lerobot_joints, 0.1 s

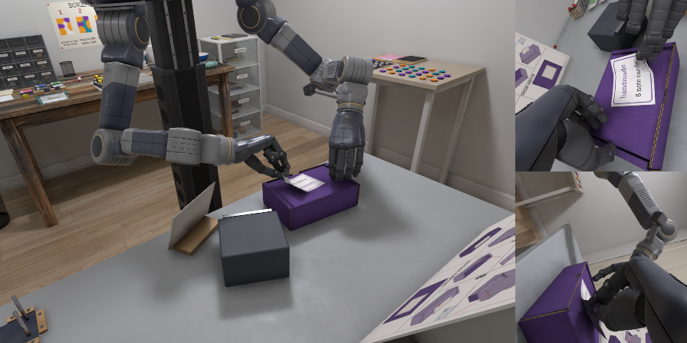R joints 49 29 -62 88 89 -65 -105, 507 -47 88, 53 47 -70, -24 88 41, 0, tips 15 42 124, 23 47 125, 8 48 125, -10 43 56, -22 42 51. L joints 30 53 -62 78 60 -69 -23, 565 73 75, 1 -1 -100, -58 81 -1, 30, tips 15 -24 124, 21 -69 125, 4 -69 125, -12 -70 121, -28 -72 109. Torso joints 566. Base. Camera 1013 -469 473, -71 50 -50, 59 80 -5
{"right_j1.pos": 49.4, "right_j2.pos": 29.1, "right_j3.pos": -61.7, "right_j4.pos": 87.9, "right_j5.pos": 88.9, "right_j6.pos": -64.8, "right_j7.pos": -105.0, "right_grip.pos": 0, "right_thumb_x.pos": 15.4, "right_thumb_y.pos": 42.1, "right_thumb_z.pos": 123.6, "right_index_x.pos": 23.0, "right_index_y.pos": 47.0, "right_index_z.pos": 124.6, "right_middle_x.pos": 7.5, "right_middle_y.pos": 48.0, "right_middle_z.pos": 124.9, "right_ring_x.pos": -10.1, "right_ring_y.pos": 42.9, "right_ring_z.pos": 56.1, "right_little_x.pos": -21.9, "right_little_y.pos": 42.2, "right_little_z.pos": 51.1, "left_j1.pos": 30.2, "left_j2.pos": 52.9, "left_j3.pos": -62.1, "left_j4.pos": 77.6, "left_j5.pos": 60.4, "left_j6.pos": -68.6, "left_j7.pos": -22.8, "left_grip.pos": 31, "left_thumb_x.pos": 15.4, "left_thumb_y.pos": -24.3, "left_thumb_z.pos": 124.0, "left_index_x.pos": 21.1, "left_index_y.pos": -69.3, "left_index_z.pos": 125.3, "left_middle_x.pos": 4.4, "left_middle_y.pos": -69.3, "left_middle_z.pos": 125.2, "left_ring_x.pos": -12.2, "left_ring_y.pos": -69.7, "left_ring_z.pos": 121.4, "left_little_x.pos": -27.9, "left_little_y.pos": -71.7, "left_little_z.pos": 109.4, "t1.pos": 566.1, "forward.pos": 0.0, "left.pos": 0.0, "turn_left.pos": 0.0}

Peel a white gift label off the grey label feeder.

{"right_j1.pos": 50.8, "right_j2.pos": 26.5, "right_j3.pos": -62.7, "right_j4.pos": 91.0, "right_j5.pos": 84.2, "right_j6.pos": -61.8, "right_j7.pos": -101.2, "right_grip.pos": 0, "right_thumb_x.pos": 17.8, "right_thumb_y.pos": 60.8, "right_thumb_z.pos": 115.4, "right_index_x.pos": 19.9, "right_index_y.pos": 36.9, "right_index_z.pos": 120.5, "right_middle_x.pos": 5.3, "right_middle_y.pos": 38.3, "right_middle_z.pos": 119.5, "right_ring_x.pos": -10.6, "right_ring_y.pos": 42.5, "right_ring_z.pos": 55.6, "right_little_x.pos": -21.4, "right_little_y.pos": 41.8, "right_little_z.pos": 51.5, "left_j1.pos": 30.4, "left_j2.pos": 51.7, "left_j3.pos": -62.5, "left_j4.pos": 77.1, "left_j5.pos": 60.2, "left_j6.pos": -67.4, "left_j7.pos": -23.8, "left_grip.pos": 31, "left_thumb_x.pos": 14.9, "left_thumb_y.pos": -24.8, "left_thumb_z.pos": 124.2, "left_index_x.pos": 21.1, "left_index_y.pos": -69.3, "left_index_z.pos": 125.3, "left_middle_x.pos": 4.4, "left_middle_y.pos": -69.3, "left_middle_z.pos": 125.2, "left_ring_x.pos": -12.2, "left_ring_y.pos": -70.3, "left_ring_z.pos": 121.5, "left_little_x.pos": -27.9, "left_little_y.pos": -72.2, "left_little_z.pos": 109.4, "t1.pos": 565.5, "forward.pos": 0.0, "left.pos": 0.0, "turn_left.pos": 0.0}
